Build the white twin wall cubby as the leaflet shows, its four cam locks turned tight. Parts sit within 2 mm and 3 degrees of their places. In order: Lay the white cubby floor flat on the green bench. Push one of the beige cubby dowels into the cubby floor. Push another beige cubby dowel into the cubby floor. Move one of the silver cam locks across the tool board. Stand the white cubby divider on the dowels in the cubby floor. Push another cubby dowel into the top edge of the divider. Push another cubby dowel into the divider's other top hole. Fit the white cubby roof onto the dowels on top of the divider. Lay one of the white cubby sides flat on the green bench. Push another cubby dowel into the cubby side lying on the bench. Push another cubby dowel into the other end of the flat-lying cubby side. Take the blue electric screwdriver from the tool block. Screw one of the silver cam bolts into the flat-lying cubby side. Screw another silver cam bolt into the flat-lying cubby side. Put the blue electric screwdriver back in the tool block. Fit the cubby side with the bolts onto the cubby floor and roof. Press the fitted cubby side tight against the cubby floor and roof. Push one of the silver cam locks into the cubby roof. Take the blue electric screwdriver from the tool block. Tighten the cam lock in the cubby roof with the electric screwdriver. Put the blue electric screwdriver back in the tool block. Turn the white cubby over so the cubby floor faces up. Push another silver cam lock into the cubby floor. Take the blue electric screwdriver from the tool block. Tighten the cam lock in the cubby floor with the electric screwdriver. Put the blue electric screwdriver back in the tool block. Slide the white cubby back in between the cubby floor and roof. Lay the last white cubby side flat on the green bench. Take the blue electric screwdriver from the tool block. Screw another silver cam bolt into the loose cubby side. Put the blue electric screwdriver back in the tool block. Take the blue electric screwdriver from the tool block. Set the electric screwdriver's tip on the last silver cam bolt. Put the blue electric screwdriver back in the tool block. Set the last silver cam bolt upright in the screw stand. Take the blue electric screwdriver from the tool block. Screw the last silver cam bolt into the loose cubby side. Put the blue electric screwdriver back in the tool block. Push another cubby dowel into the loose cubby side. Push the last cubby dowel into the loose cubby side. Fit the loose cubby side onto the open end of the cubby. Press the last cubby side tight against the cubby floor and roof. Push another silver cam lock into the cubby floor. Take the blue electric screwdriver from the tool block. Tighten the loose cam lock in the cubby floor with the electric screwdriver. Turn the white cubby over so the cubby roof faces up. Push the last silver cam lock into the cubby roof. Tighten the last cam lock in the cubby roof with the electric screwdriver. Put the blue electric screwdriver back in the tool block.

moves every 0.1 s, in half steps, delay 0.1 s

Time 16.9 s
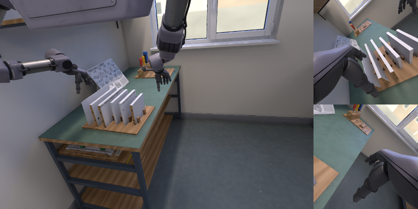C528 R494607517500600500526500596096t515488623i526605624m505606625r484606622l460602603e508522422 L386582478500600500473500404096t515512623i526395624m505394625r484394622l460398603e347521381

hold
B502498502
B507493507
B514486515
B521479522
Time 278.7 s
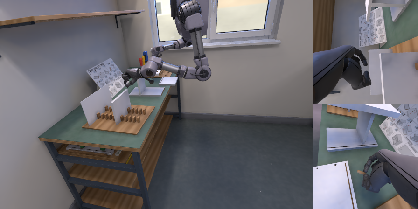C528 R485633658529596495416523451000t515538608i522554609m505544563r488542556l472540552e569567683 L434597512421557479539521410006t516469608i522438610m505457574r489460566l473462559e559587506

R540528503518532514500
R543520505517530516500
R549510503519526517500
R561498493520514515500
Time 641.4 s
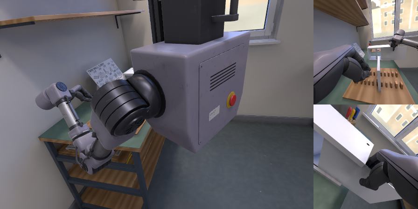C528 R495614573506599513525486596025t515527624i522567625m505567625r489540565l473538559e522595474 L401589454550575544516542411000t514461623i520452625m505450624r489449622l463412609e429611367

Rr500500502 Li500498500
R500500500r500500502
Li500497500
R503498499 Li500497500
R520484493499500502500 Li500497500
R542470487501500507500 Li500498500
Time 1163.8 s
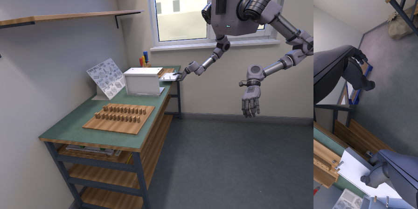C528 R526639652407500536503600506010t515535624i522560625m505559625r488558622l470556609e638579645 L610628445516592464574513566065t515494624i524413625m505413625r486414622l464413609e696562493

R498496499l499498499
Rl499499500
Rl498499500
Rl498499500
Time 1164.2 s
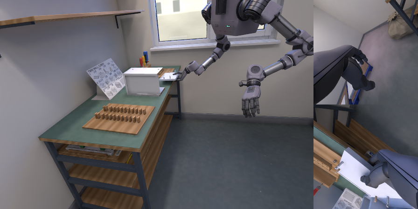C528 R526639652407500536503600507010t515535624i522560625m505559625r488558621l470556609e638579645 L610628445516592464574513566065t515494624i524413625m505413625r486414622l464413609e696562493

Rl499498500
Rl498498500
Rl498498499
R507498499l499498499
R541498484l498498499
R582500469l498500500
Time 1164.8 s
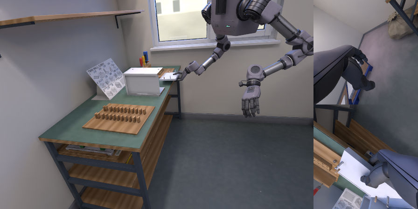C528 R529638651407500536502600507010t515535624i522560625m505559625r488558621l470556609e641578644 L609628445516592464574513566065t515494624i524413625m505413625r486414622l464413609e696562493

R605502461l498500500
R602500462499500502500l498500500
R586498471497504503500l498499500
R570502481492508503500l498499500
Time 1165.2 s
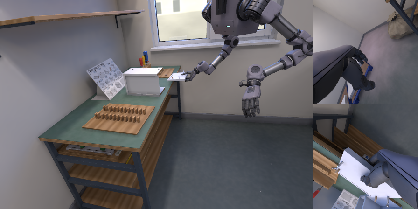C528 R551639643407500537503600505010t515535624i522560625m505560625r488558621l470557609e656569637 L610628445516592464574513566065t515494624i524413625m505413625r486414622l464413609e696562493

R552506495487512505500l498499500
R538508507482518506500l498499500
R523508518480522507500l498499500
R512508522477526508500l498499500
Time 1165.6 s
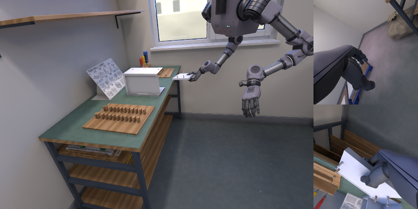C528 R560641645413502548499600493010t515535624i522560625m505560625r488558621l470557609e660565636 L610628445516592464574513566065t515494624i524413625m505413625r486414622l464413609e696562493

R506510526475526507500l498499500
R506512528475528507500l498499500
R505512526475528507500l498499500
R505512524475528507500i498478491l498498500
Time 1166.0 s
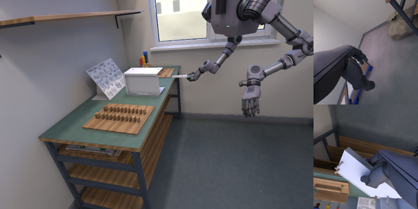C528 R562643651424509564491597476010t515535624i522560625m505560625r488558621l470557609e658566638 L609628445516592464574513566065t515494624i524413625m505413625r486414622l464413609e696562493

R507512525475528507500l498498500
R508514523478528506500l498498500
R509514521476530505500i498478490l498498499
R508514518476530505500l498498499
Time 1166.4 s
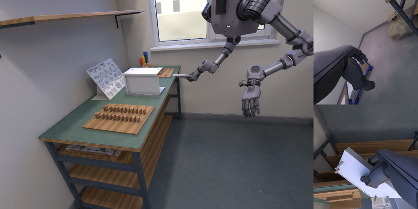C528 R564647656439519577481590462010t515535624i522560625m505559625r488558621l470556609e657566641 L609628445516592464574513566065t515494624i524413625m505413625r486414622l464413609e696562493

R508514516478528506500l498498500
R510516517478530506500l497500500
R511516515478530506500l497499500
R510516513478530506500l497498500
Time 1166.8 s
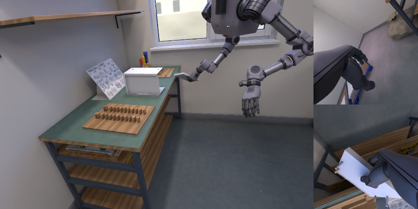C528 R567651660456531584468582453010t515535624i522560625m505559625r488558621l470557609e655567643 L609628445516592464574513566065t515494624i524413625m505413625r486414622l464413609e696562493

R509514510478530506500m500490496l497499500
R509514510478530506500l497499500
R509514510479530504500l497498499
R510516508479530504500l497498500
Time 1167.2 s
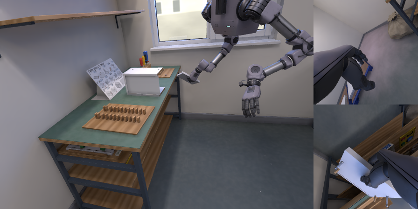C528 R570655663474544586454572449010t515535624i522560625m505559625r488558621l470557609e654567645 L609628445516592464574513566065t515494624i524413625m505413625r486414622l464413609e696562493

R511516505479530504500l497499500
R511516505479530504500l497499500
R509514504481532505500l497498500
R510514502481532503500l497498500
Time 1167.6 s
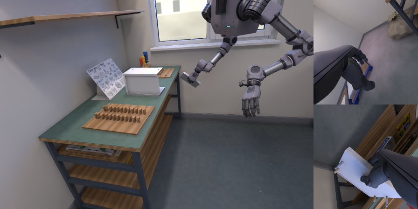C528 R573659664492557582440563450010t515535624i522560625m505559625r488558622l470557609e652568648 L610628445516592464574513566065t515494624i524413625m505413625r486414622l464413609e696562493

R512514498480532502500l497498500
R510514498480530502500l497498499
R510514498481530503500r500496499l497498499
R508514497482532501500l497498500
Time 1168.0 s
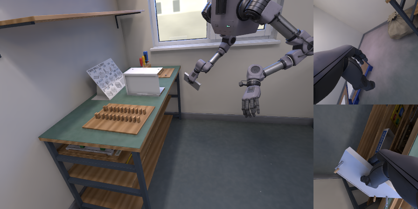C528 R575663663509569572428554457010t515535624i522560625m505559625r488558622l470556609e650568650 L609628445516592464574513566065t515494624i524413625m505413625r486414622l464413609e696562493

R509512495480532501500l497500500
R507512494480532501500r500495498l497500500
R508510492483532499500r500494498l497498500
R506510490483532499500l497499500
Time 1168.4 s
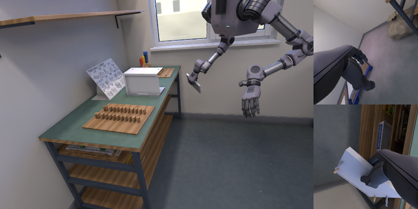C528 R578667661525578557419549468010t515535624i522560625m505559625r488558622l470557609e648568652 L609628445516592464574513566065t515494624i524413625m505413625r486414622l464413609e696562493

R506510490483532499500l497499500
R506510490481534499500l497498500
R505508487484534498500l497499500
R505506487484534498500l497499500
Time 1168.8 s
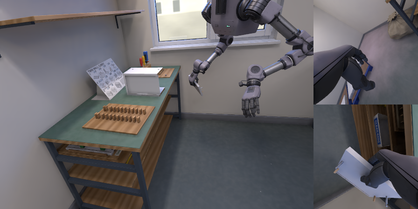C528 R580670658538584538413547483010t515535624i522560625m505559625r488558622l470557609e646569654 L609628445516592464574513566065t515494624i524413625m505413625r486414622l464413609e696562493

R504506484484532498500l497498500
R505506487482532497500l497498500
R504504484483532495500l497498500
R504502484485532494500l496498499
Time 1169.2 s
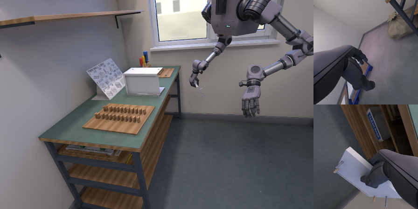C528 R582671654547587516412548498010t515535624i522560625m505559625r488558622l470556609e644569657 L609628445516592464574513566065t515494624i524413625m505413625r486414622l464413609e696562493

R500500489491520496500l496498500
Rl496499500
Rl496500500
Rl496498500
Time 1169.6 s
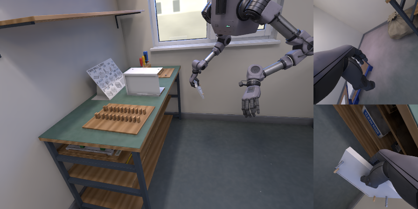C528 R582672652549587508413549503010t515535624i522560625m505559625r488558622l470557609e644569658 L609628445516592464574513566065t515494624i524413625m505413625r486414622l464413609e696562493

R500500500500502500500l496499500
R500500494494514498500l496499500
R502502486488526493500l496499500
R501500481484532491500l496499500
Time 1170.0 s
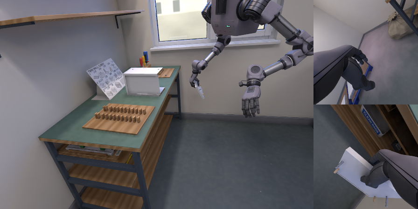C528 R582672650551586499415551510010t515535624i522560625m505559625r488558622l470557609e643569658 L610628445516592464574513566065t515494624i524413625m505413625r486414622l464413609e696562493

R501500481484534491500l496499500
R501498481484534491500l496499500
R499498480484534491500l500499500
R498496480485532489500
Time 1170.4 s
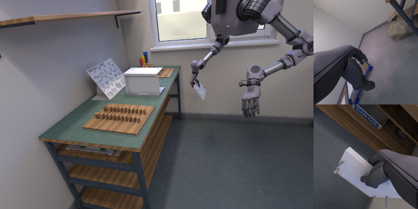C528 R583672645553581476422558524010t515535624i522560625m505559625r488558622l470557609e641569661 L609628445516592464574513566065t515494624i524413625m505413625r486414622l464413609e696562493

R499496480486532488500
R499494480486534488500
R498494480486532488500
R497492477486532486500
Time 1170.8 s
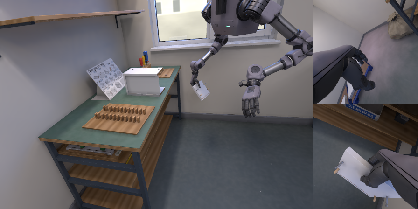C528 R583671639552572454435568535010t515535624i522560625m505559625r488558622l470557609e638568663 L610628445516592464574513566065t515494624i524413625m505413625r486414622l464413609e696562493

R496492479486532486500
R496490479486532486500
R498490480487530484500
R497488477485530483500
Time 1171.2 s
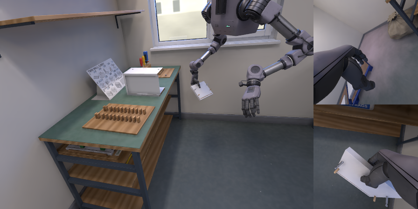C528 R582669634546562436452578541010t515535624i522560625m505559625r488558622l470557609e636568665 L609628445516592464574513566065t515494624i524413625m505413625r486414622l464413609e696562493

R494488478485530483500
R493488480486530481500
R496486479486530481500
R496484479487530479500i498478490l500498500
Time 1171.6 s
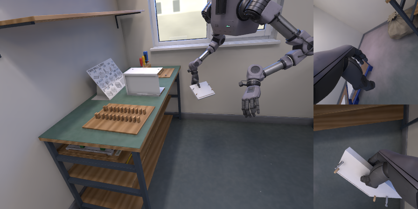C528 R580666628537549421472587541010t515535624i522560625m505559625r488558622l470557609e634568667 L609628445516592464574513566065t515494624i524413625m505413625r486414622l464413609e696562493

R496484479488530478500
R494484478488528478500
R494482478487526479500
R493480480486526477500
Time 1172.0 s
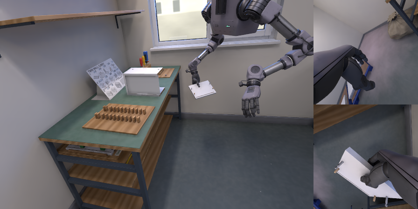C528 R579662623525536410495593536010t515535624i522560625m505559625r488558622l470556609e631567669 L609628445516592464574513566065t515494624i524413625m505413625r486414622l464413609e696562493

R493480480487526475500
R491480479487526475500
R492478477487526475500
R493476480487524473500
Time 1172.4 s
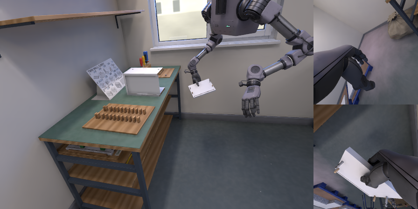C528 R577658618512524404519595526010t515535624i522560625m505559625r488558622l470556609e629567671 L609628445516592464574513566065t515494624i524413625m505413625r486414622l464413609e696562493

R493476480487524473500
R492476482487522473500
R493476480487522473500
R493474480486522471500
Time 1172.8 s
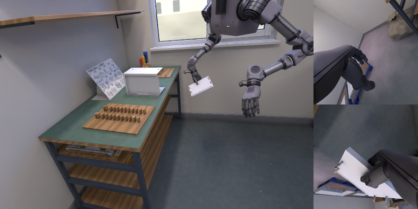C528 R575652613499515401541590513010t515535624i522560625m505559625r488558622l470556609e626566674 L609628445516592464574513566065t515494624i524413625m505413625r486414622l464413609e696562493

R493472480486520471500
R492472482486518471500
R492470484486518471500
R492470484487518469500
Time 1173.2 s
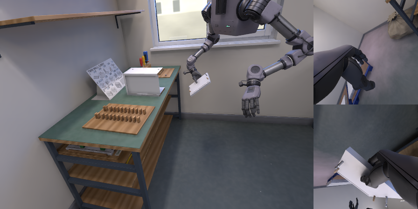C528 R573646609486507401561579498010t515535624i522560625m505559625r488558622l470556609e624565676 L609628445516592464574513566065t515494624i524413625m505413625r486414622l464413609e696562493

R492468482487516469500
R492468482487514469500
R492468484487514469500
R493466484486514466500t505535482m500491496l499498499
